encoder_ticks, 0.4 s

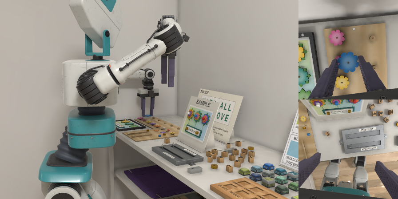R joints 122 6 -83 82 -59 103 -99, 371 31 304, 0 0 -100, 0 -100 0, 128. L joints 41 85 -39 80 81 -91 102, 378 630 45, -1 9 -100, 94 33 2, 47. Torso joints 299. Base. Camera 59 -1370 448, 16 98 -15, 99 -16 0
3440,2115,1098,2978,1380,3220,926,128,2509,3017,1607,2954,2969,1008,3206,47,299,0,0,2048

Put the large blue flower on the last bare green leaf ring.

3440,2115,1098,2978,1379,3220,927,128,2432,3220,1526,3255,3111,1166,3362,42,299,0,0,2048
